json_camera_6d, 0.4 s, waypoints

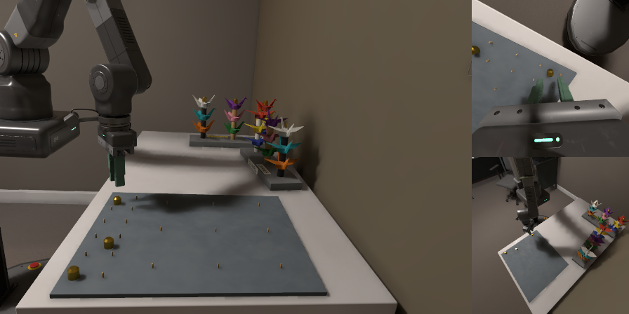R -280 50 784, -7 95 31, -60 -29 75, 29. Base. Camera 381, 7 -95 -31
{"arm": {"position": [-0.280, 0.050, 0.784], "rotation": [-0.800, 0.133, -0.585, -0.596, -0.286, 0.750], "gripper": 0.029}, "base": [0.000, 0.000, 0.000]}

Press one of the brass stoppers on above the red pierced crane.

{"arm": {"position": [-0.282, 0.070, 0.790], "rotation": [-0.556, 0.215, -0.803, -0.828, -0.228, 0.512], "gripper": 0.029}, "base": [0.000, 0.000, 0.000]}
